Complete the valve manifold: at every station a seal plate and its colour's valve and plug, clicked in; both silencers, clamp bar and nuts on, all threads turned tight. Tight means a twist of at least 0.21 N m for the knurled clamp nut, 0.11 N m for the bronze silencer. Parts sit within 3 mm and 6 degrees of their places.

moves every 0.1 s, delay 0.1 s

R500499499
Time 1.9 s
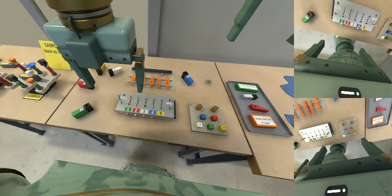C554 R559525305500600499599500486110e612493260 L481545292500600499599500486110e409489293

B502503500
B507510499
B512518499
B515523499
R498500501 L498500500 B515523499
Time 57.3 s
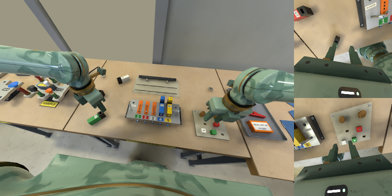C554 R571601289500600499599500486034e633532249 L443599306501600500570499429040e375526284

R520519486 L477522494500509501500
R510517493 L490519497
R504511498 L497512499499501501500
R501505500 L499506500
hold
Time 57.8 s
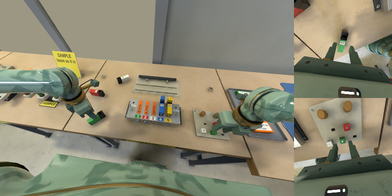C554 R578609283500600499599500486034e635536242 L435608304500600499562499422040e371531279

hold
R500500500
hold
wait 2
R499506500 L500508500e499507500
R499514500 L499517500e500513501
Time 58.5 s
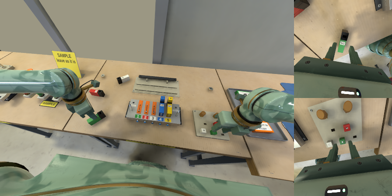C554 R578610284500600499599500485034e635536243 L435609304500600499562500422040e372532279

R499518500 L499523500
R500518500 L500523500
R500514500 L500518500501501500500
R500508499 L500510500
R500503499 L500504499
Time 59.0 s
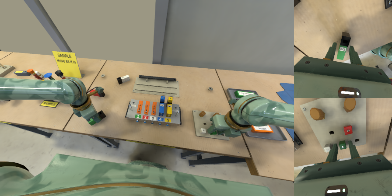C554 R578619284500600499599500485034e634539245 L435620304499600499561500421040e373537281

hold
R500500500
R500500500500500500466 L500500500500500500460
hold
hold
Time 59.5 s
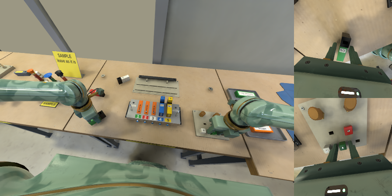C554 R578619284500600499599500485019e634539245 L435621305499600500561500421022e373537282

hold
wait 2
L501489500
L503477500500498500500
L511467502500495500500
L521462505500492500500
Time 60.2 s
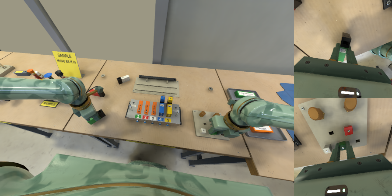C554 R578619284500600499599500485019e634539245 L436614305500600500563500422022e373534282

L532461508500488500500
L539465510500485500500
L543470511500483500500
L545474512500482499500e541471534
L546479512500482499500
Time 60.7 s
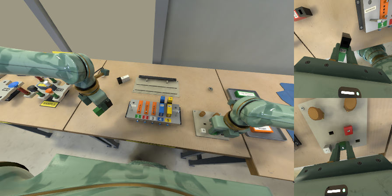C554 R578619284500600499599500485019e634539245 L457595310499600500583501444022e389521298

L546483512500482499500
L546488512500482499500
L545493512500482500500
L546503512500482499500
L543513512501483499500
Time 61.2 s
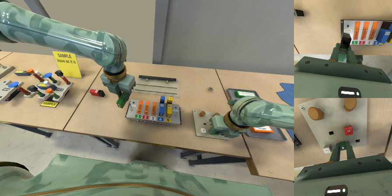C554 R578619284500600499599500485019e634539245 L482590317499600499597501474022e414512310

L530525509501488499500
L516534505501494499500
L505531502
L500523501
L499513500
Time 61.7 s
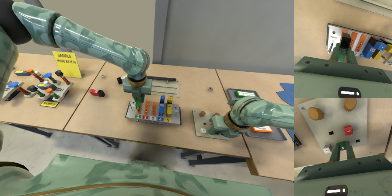C554 R578619284500600499599500485019e634539245 L491603319499600500599500485022e425520315

L499506500500500500500
hold
hold
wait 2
L500502499
L500505499
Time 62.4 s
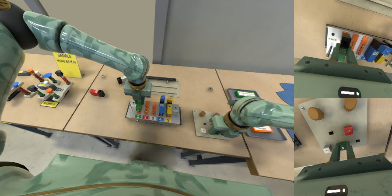C554 R578619284500600499599500485019e634539245 L490606319500600500599500485022e425521316

L499508500
L499510500
L500509500
L500506499
L500503499
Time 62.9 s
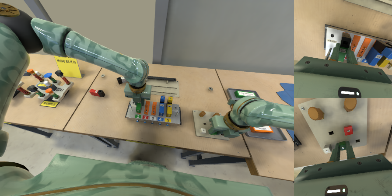C554 R578619284500600499599500485019e634539245 L490611319499600500599501485022e426524316

hold
hold
L500500500500500500510
L500500500500500500507
R500498500 L500498500
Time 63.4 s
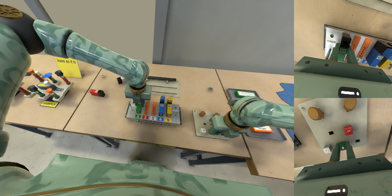C554 R578619284500600499599500485019e634539245 L490612319499600500599501485032e426525317

R500489500 L500489500
R499478500 L499479500500502500500
R493467502 L496473504500512500500
R486462505 L493474511500524500500
R477465510 L490482518499537500500
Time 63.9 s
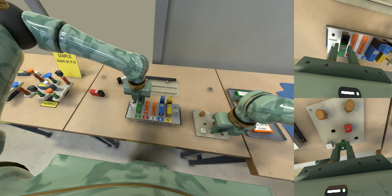C554 R576609285500600500599500485019e634535246 L489603321500600500596500473029e422520315

R470471514 L487490523499546500512
R464476516 L486495525500551500500
R462479517 L486497525501552500500
R461482517500500501500 L487498524501552500500
R460485518 L487499524500552500500
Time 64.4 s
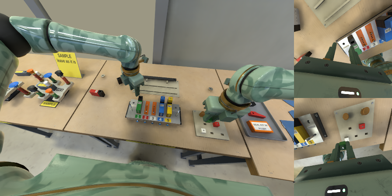C554 R557594294501600499599499485019e623525267 L482598334500600500533500406041e415528314

R460488518 L486500524500552500500
R460490518 L486500524501552500500
R459491518 L486500524501552500500
R458492519 L487500525501552500500
R459493519 L487501525501552500500
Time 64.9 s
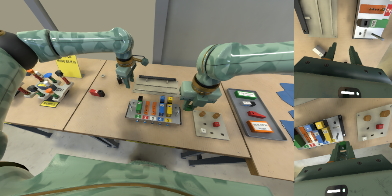C554 R538589303501600499599499485019e604519285 L476598346500600499450499413041e412537314

R459494519 L486502524501552500500
R459496519 L486502524501552501500
R458498519 L487502524501552501500
R459500519 L487503524500552500500
R459502519 L487504524500552500500
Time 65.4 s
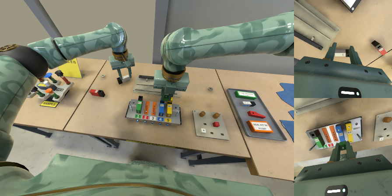C554 R516587313501600499599499485019e582517296 L468600360499600499400499491041e414545314

R460505519 L487505524501552500500
R460508519 L487507524501552500500
R464515517 L488510522501548500500
R470521515 L490512520501542500500
R482522509 L494514513501528500500
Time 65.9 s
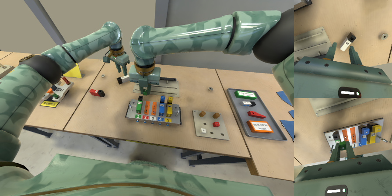C554 R495592323501600498599499485019e561524300 L461604372499600499432500574041e420552314

R494519504 L498514506501514500500
R500512501 L499510502501505500500
R501505500 L500505500
hold
hold
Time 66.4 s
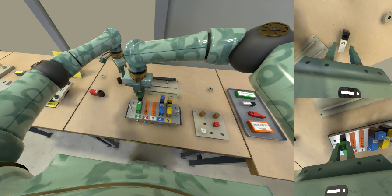C554 R491599325500600499599500486019e558528301 L460610375499600500448500585041e422555314

hold
R501503500 L500507500e501500501
R501505500 L500516500
R500506500 L500522500
R500506500 L500523500
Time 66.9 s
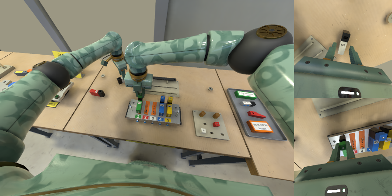C554 R492601325500600499599500486019e558529301 L460616375499600500448500585041e423557314

R500507500 L500518500
R501509500 L500510500500500500460
R501510500 L500504500
R501511500500499499500 L500501500
L500501500
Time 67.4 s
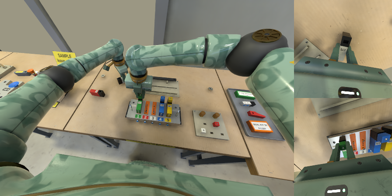C554 R492603325500600499599500486019e558530302 L460621375499600500448500585022e424559314

hold
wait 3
R501504500
R501501500500500500510
R500500500500500500507
hold
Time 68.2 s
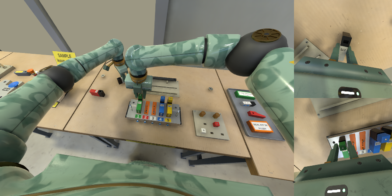C554 R492603325500600499599499486029e558530301 L460621375499600500448500585022e424559313

hold
R500498500 L500499500
R500492500 L501490499500498500500
R502485499 L503479496500494500500
R508478495 L509470488500479500500
R516476490 L516467480500464500500
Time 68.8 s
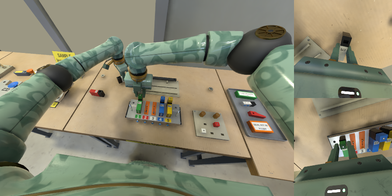C554 R492599325500600499599500486026e560526301 L461615374499600500442500581022e421556313

R525480486500501500500 L520469475499453500500
R532487483500501500508 L523473473499448500500e492477503
R535492481500501500500 L523477472499446500500
R536495481 L524479471499445500500
R535496481499501500500e536496490 L523482471499446500500
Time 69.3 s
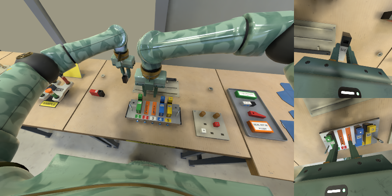C554 R507591317500600500599500485034e578519297 L472601361499600500400499505022e417545315

R535498481499502499500e535498489 L523483472500446500500
R536499480 L523485472500446500500
R536500480 L523486472499446500500
R536501481500501500500 L524487472499446500500
R536502481 L524488471499445500500
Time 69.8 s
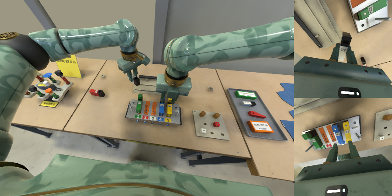C554 R526590307500600500599500483034e597518289 L484593346499600500441499419022e420532316

R535503481499501500500 L523490472500446500500
R535504481499501499500 L523491472500446500500
R535505481499501499500 L523493472500446500500
R535506481 L523494472500446500500
R535508481500502500500 L523497472500446500500
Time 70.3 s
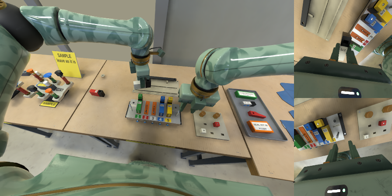C554 R545592297500600499598500481034e614520276 L497589331499600500536500407022e429518316

R534510482 L522500473500447500500
R533514483 L522507473500446500500
R531517484500501499500 L522515474500448500500
R527523486 L515526482500464499500
R521527488 L507533491500481499500
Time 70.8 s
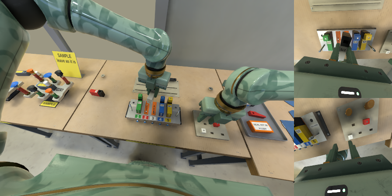C554 R562599288500600500598500479034e628528259 L508593318499600500597501475022e444510314

R512525493 L502531497
R504519497 L500522499
R501512499 L500512499500500500500
R500505500 L500504499
R500501500
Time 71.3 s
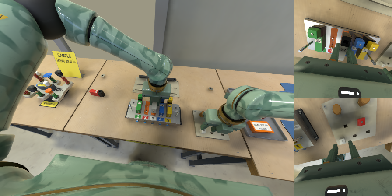C554 R567610285500600500598500479034e630534256 L509605316499600499599501486022e447516315

hold
hold
R499506500499496500500 L499502500501500500500
R498513500499492500500 L499505500
R499518500500493500500 L500509499
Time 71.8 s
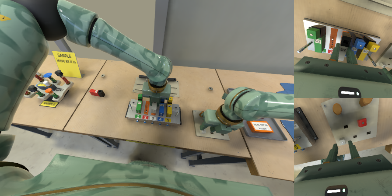C554 R566613285500600499599500484034e629535258 L509607316499600500599501486022e447516315

R500519500 L500510499
R500514499 L500509500
R500508499 L500507500500500499500
L500503500
hold
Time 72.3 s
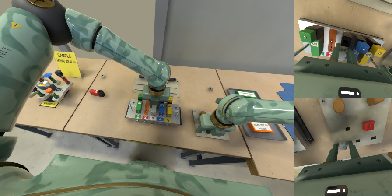C554 R566619285500600499599500487034e629539258 L509611316500600500599500486022e447519316

L500500500
R500500500500500500466
hold
R500500500
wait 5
L500500500500500500510
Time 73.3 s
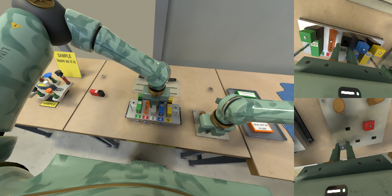C554 R566619285500600499599500487019e629539259 L509611316500600500599500486022e447519316

L500500500500500500507
hold
hold
R500498500 L500498499
R500489500 L500489499
R499478500 L499478500
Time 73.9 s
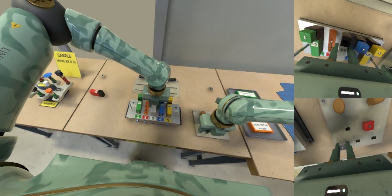C554 R566617285500600499599500487019e629538258 L509609316500600500599500486029e447518316

R497467501 L494466501500503500500
R494461502 L487460503500507500500
R487461508 L473465509500515500500
R479466513 L460476513500522501512
R472473518 L451487516500526501500
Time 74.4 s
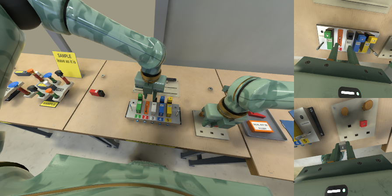C554 R561599289500600499599499487019e626527262 L499592320500600500594500466041e432510314

R468477520 L449493517500528500500
R466481521 L448498517500528500500
R465484521 L448501517500528501500
R465487522 L449504516500528501500
R465489523500501501500 L449506516500528501500e460515483
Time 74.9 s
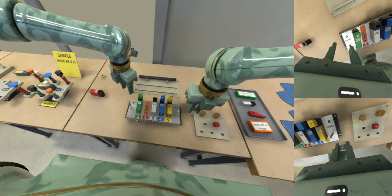C554 R542589301501600499599499487019e611518279 L469592330500600500561500421041e405517308

R465492523 L449508517500528501500
R464494522 L449509517500528501500
R464496522 L450511516500528501500
R464498523 L451511516500527501500
R464502524 L451513516500527501500
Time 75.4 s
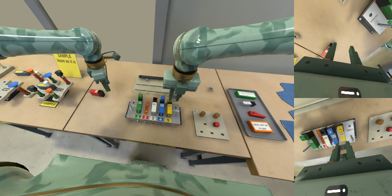C554 R524587313501600498599499486019e592516291 L445597338500600499519499402041e387527298

R466507523 L452515516500527500500
R471517519501500500500 L456518515500525500500
R477525515 L464519512500520500500
R488525509 L478518508501513501500
R497520503 L491516503501506501500
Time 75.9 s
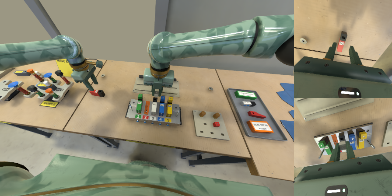C554 R510596322501600498599499486019e577523298 L424606345500600499480499402041e380535291

R502513500 L497510500
R502506499 L500505499
hold
R500500499
hold
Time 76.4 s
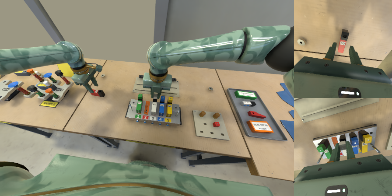C554 R510599322500600499599499486019e576525299 L423609345499600499479499402041e380536291

hold
R500502499 L500508500
R500504499 L500517501
R500506499 L500522500
R500506499 L500522500e503506503
R500507499 L501517500e503504503
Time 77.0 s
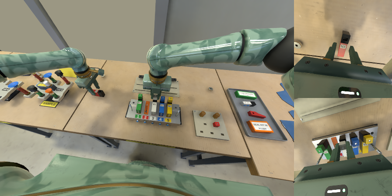C554 R510601322500600499599499486019e576526299 L423618346499600499479499402041e381539293

R500510500 L501510500500500499460e502503502
R500511500 L500505500
R500512500
hold
hold
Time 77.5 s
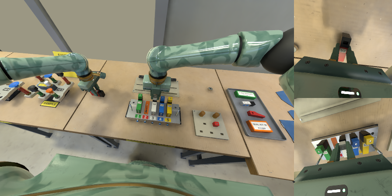C554 R510603322500600499599499486019e576528300 L423621346500600499479499402022e382540294

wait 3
R500504499
R500501499500500500510
R500500499500500500507
hold
hold
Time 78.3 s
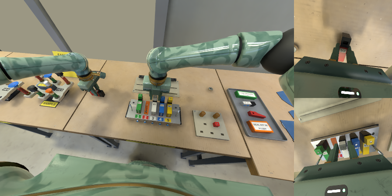C554 R510603322501600499599499486026e576527299 L423621346500600499479499402022e382540293

R500498500 L500499500
R500493500 L501491499501499500500
R502485500e505494498 L505480498501496500500
R510477496 L517471493500489500500
R520473492 L530468489500482500500
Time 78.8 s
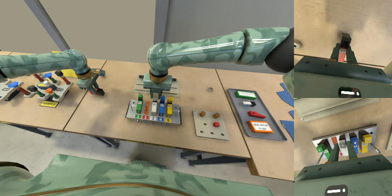C554 R512597321501600499599499486026e579524298 L427614344500600500486500401022e382537293

R531480487 L538470486500478500500
R539490484499501500508 L541473485499476500500
R542497484 L543476484499474500500
R543500484500500500500 L544478484500473500500
R543502483 L544479483500473500500e524476517
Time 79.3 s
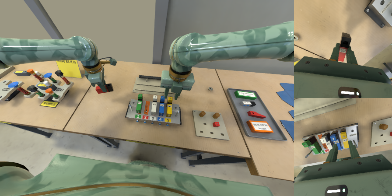C554 R531592314500600499599500485034e598520289 L448600337499600500531500405022e389528299

R543504483 L545480483500473500500
R542505483 L545482483500472500500
R542506484 L545485484500472499500
R543507483 L545486483500471499500
R543508483 L546488482500471499500
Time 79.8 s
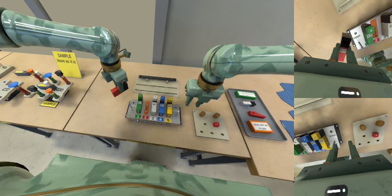C554 R554594305500600499599500485034e618523273 L472591328499600500574501433022e406516308

R542509484 L547491483500471499500
R541510484 L547496483500471499500
R540512484 L546504484500472499500
R540514484 L542514485500474499500
R538517485 L528526490500482499500
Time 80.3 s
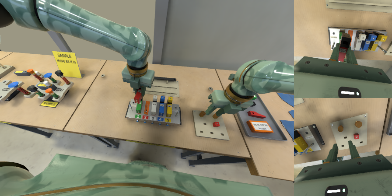C554 R576600297500600499599500486034e631530252 L496592319499600500597501478022e431508313

R533520487 L513534495500491499500
R520520492 L504532499
R509517496 L500523500
R502511499 L499512500
R500505500 L500505500
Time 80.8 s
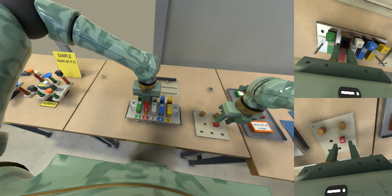C554 R586610293500600499599500486034e635535243 L500605318500600500599500486022e436516316

hold
R500500499
L499499499
hold
R500501500
R499506500 L500502500
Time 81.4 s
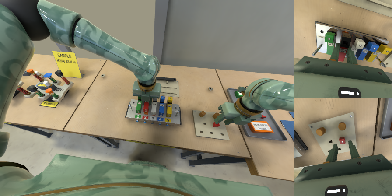C554 R586610293500600499599500485034e635535243 L500606318500600500599500485022e436516316

R499513501 L500505499500500501500
R499517501 L500508499
R499518500 L500510500
R500513499 L499509500
R500508499 L499506499
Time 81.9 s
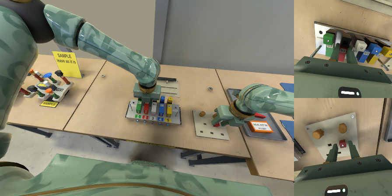C554 R585618293500600499599500486034e634538245 L500610318499600500599501485022e438519316

L500502499
hold
R500499500 L500500500
R500499500500501499466
hold
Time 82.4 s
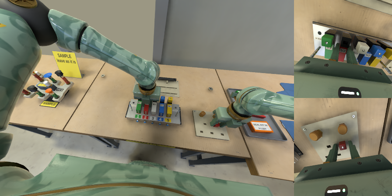C554 R585619293500600499599500485029e634539246 L500611318499600500599501485022e438519317

R500500500500500500500
hold
hold
hold
L500499499500500500510
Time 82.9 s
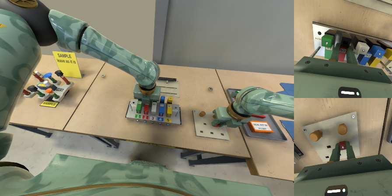C554 R585619293500600499599500485019e634539246 L500611318499600500599501485022e438519317

L500499499500500500507
hold
hold
R500494499 L499494500
R500484499 L499484500
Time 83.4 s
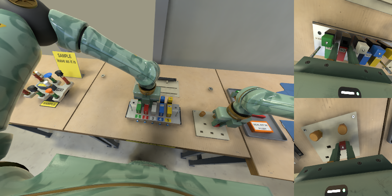C554 R585619293500600499599500485019e634538245 L500610318499600500599501485029e438519316

R496472501 L500473499
R489462503 L500466499
R478460507 L493467501
R466464511 L481473504
R458470514 L471481506
